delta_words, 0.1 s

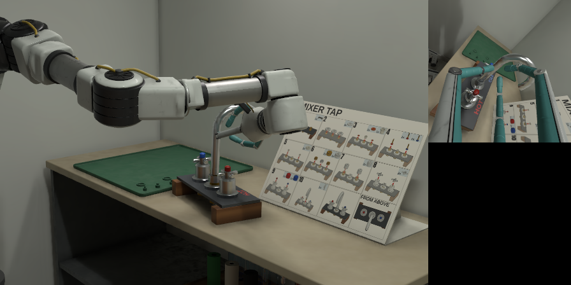R 36 360 1599, -43 31 85, 85 -17 49, 26, tips 0 -22 197, 17 10 197, -15 8 197. Base. Camera 571, 0 24 97, 100 -1 0

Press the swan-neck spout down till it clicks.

R right 2 up 1 near 2 tipaway 0 open 18t500493502i508504502m490506502 B500500500
